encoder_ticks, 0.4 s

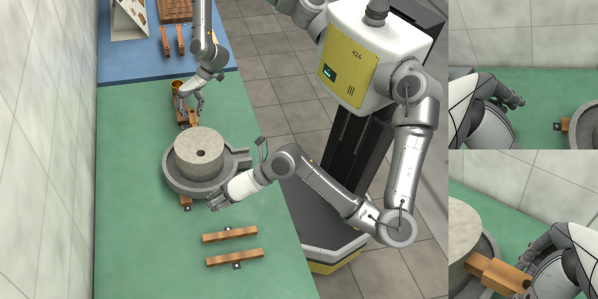R joints 92 79 -110 124 -139 47 -67, 549 -276 133, 8 25 -96, 96 -30 1, 25, tips 15 27 134, 25 68 136, 6 68 136, -11 67 132. L joints 38 44 -43 124 32 -74 85, 628 101 168, 5 -48 -88, -99 -11 1, 104, tips 9 10 133, 24 -108 136, 7 -113 136, -11 -113 131. Torso joints 734. Base. Camera 981 665 1143, -34 -55 -76, -86 51 1
3096,2943,802,3461,468,2587,1281,25,15,27,134,25,68,136,6,68,136,-11,67,132,2481,2545,1560,3455,2414,1201,3013,104,9,10,133,24,-108,136,7,-113,136,-11,-113,131,734,0,0,2048

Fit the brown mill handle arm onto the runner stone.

3093,2926,810,3460,468,2600,1292,10,15,51,127,23,55,130,6,61,132,-11,64,131,2481,2545,1560,3455,2414,1202,3013,104,8,10,133,25,-112,135,7,-112,136,-11,-113,131,733,0,0,2048
